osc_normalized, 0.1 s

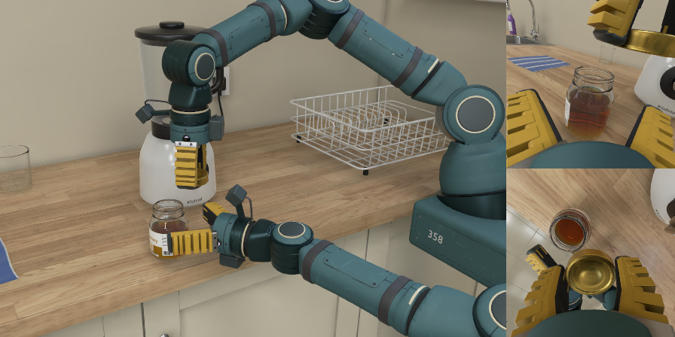R 599 -332 147, 0 0 -100, -62 -78 0, 53. L 625 -302 65, 57 -82 -1, -82 -57 0, 87. Camera 978 467 516, -50 -78 -38, -85 53 2

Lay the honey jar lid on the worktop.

[-0.091, 0.003, -0.088, 0.004, 0.000, -0.007, 0.26, -0.082, 0.121, 0.023, 0.000, 0.000, 0.000, -1.00]
